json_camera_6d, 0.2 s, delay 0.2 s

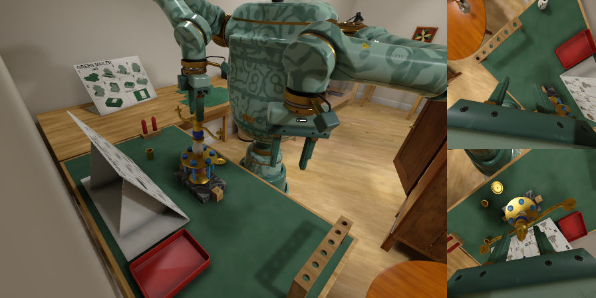R -81 -106 644, -3 84 54, 44 50 -75, 48. L 136 26 452, -3 84 54, -99 -9 8, 50. Base. Camera 546, 3 -84 -54
{"right": {"position": [-0.081, -0.106, 0.644], "rotation": [0.899, -0.215, 0.380, 0.436, 0.500, -0.748], "gripper": 0.048}, "left": {"position": [0.136, 0.026, 0.452], "rotation": [-0.118, 0.537, -0.835, -0.993, -0.087, 0.084], "gripper": 0.050}, "base": [0.000, 0.000, 0.000]}

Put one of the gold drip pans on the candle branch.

{"right": {"position": [-0.065, -0.124, 0.654], "rotation": [0.810, -0.327, 0.486, 0.586, 0.458, -0.668], "gripper": 0.080}, "left": {"position": [0.136, 0.026, 0.452], "rotation": [-0.118, 0.537, -0.835, -0.993, -0.087, 0.084], "gripper": 0.050}, "base": [0.000, 0.000, 0.000]}
